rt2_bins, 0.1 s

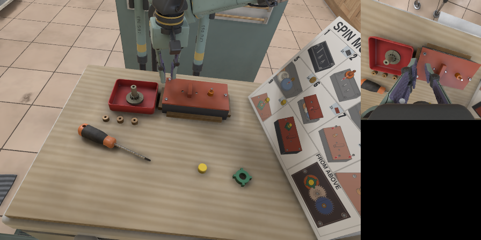R 544 60 113, 1 0 -100, -33 94 0, 19. Base. Camera 1032 135 516, -63 -3 -78, -14 99 7

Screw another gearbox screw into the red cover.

0 124 128 126 126 129 172 215 128 128 128
